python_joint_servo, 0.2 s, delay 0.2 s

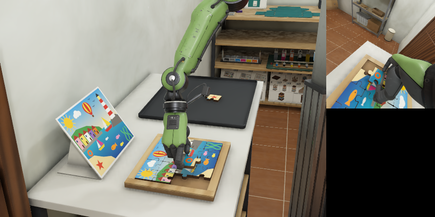R joints -59 67 54 28 98, 97 -658 58, -7 20 -98, 85 -49 -17, 27, tips 16 18 107, 16 77 108, 7 45 63, -11 43 56. Torso joints 854. Base. Camera 978 -927 623, -89 21 -40, 25 97 -3
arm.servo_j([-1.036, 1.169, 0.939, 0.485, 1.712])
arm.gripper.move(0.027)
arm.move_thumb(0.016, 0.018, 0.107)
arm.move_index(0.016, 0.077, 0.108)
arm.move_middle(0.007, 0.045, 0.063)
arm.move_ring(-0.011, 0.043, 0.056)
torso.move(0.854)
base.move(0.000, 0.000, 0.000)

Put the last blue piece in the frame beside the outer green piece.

arm.servo_j([-1.034, 1.167, 0.933, 0.491, 1.710])
arm.gripper.move(0.012)
arm.move_thumb(0.016, 0.027, 0.104)
arm.move_index(0.017, 0.067, 0.105)
arm.move_ring(-0.011, 0.044, 0.056)
base.move(0.000, 0.000, 0.016)
